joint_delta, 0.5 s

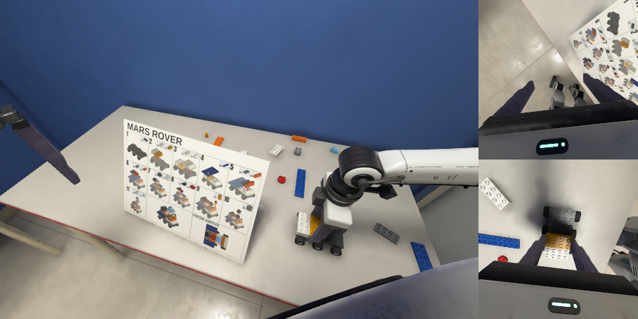R joints 78 74 -103 132 -110 74 3, 305 -288 51, 0 0 -100, -85 52 0, 63. L joints 129 59 -109 115 -66 96 -96, 379 270 311, 0 0 -100, 50 -86 0, 128. Torso joints 398. Base. Head -15 47. Camera 146 -19 567, 66 -18 -73, -26 -97 0

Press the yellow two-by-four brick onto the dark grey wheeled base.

R490500503495499495494490 L500499500498501501500500 T499 B500500500 E501500
